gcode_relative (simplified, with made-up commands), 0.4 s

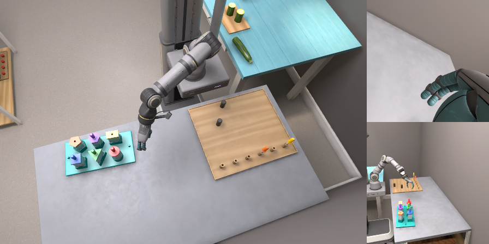R 442 -361 1020, 2 -1 -100, 75 -66 2, 43, tips 12 12 105, 21 67 105, 6 67 105. Base. Camera 802 -363 1988, -38 17 -91, 33 94 4

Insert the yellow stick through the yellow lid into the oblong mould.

G91 G1 X24.1 Y94.2 Z-7.2 A0.2 B0.0 C8.4 S43.2
